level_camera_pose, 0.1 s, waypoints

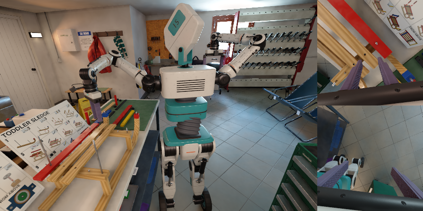R 440 236 1230, 0 100 0, 100 0 9, 128. L -371 391 743, 0 100 -1, -70 1 71, 46. Base. Camera 602, -2 40 92, 100 4 0
R610559558500600500600500509128 L407598436500600499430501571046 B500500500

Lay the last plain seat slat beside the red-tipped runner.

L401598453500600500459500591047 B499500500
